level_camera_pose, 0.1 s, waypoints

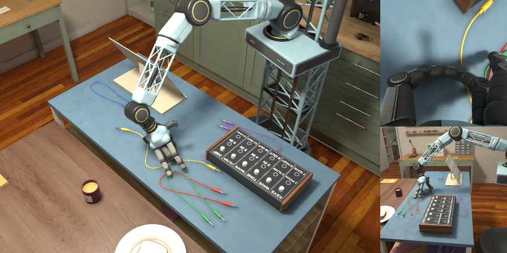R -70 1314 1165, 52 85 -2, 9 -8 -99, 0, tips 0 -11 156, 30 98 175, 0 5 159, -30 119 162. Base. Camera 1325, 0 70 71, 100 0 0
R482828541552585498509492401000t500500500i500500500m500500500r500500500 B500500500

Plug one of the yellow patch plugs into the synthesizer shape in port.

R482828542553585499508494401030t500483503i500523485m500520501r500505496
